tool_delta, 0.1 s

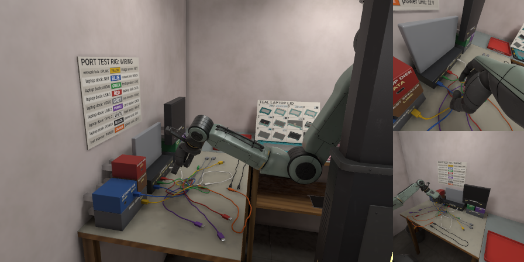R -84 426 939, -41 91 0, 7 4 100, 17, tips 22 31 129, 23 82 130, 8 52 90, -13 48 80. Base. Camera 545, 0 27 96, 100 -1 0

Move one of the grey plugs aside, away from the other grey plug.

R499500503500500500501t501500500i500500500m500500500r500500499 B500500500
